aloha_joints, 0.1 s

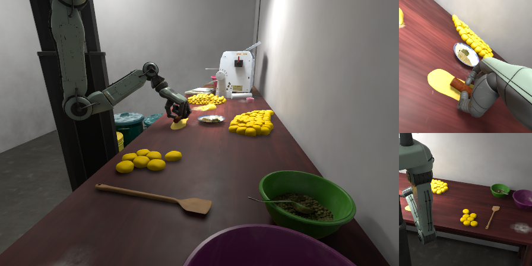R joints -88 -12 130 -26 -91 41, 173 367 19, 0 0 -100, 76 65 0, 10, tips 23 35 129, 24 74 131, 8 54 76, -14 51 67. Torso joints 616. Camera 1042 -155 316, -75 56 -34, 60 80 -1
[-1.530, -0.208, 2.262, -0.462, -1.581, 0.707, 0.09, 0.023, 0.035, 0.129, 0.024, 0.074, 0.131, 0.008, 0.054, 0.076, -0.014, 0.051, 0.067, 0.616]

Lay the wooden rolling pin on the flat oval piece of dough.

[-1.530, -0.216, 2.242, -0.458, -1.554, 0.721, 0.00, 0.022, 0.039, 0.126, 0.025, 0.067, 0.128, 0.008, 0.054, 0.076, -0.014, 0.051, 0.067, 0.616]
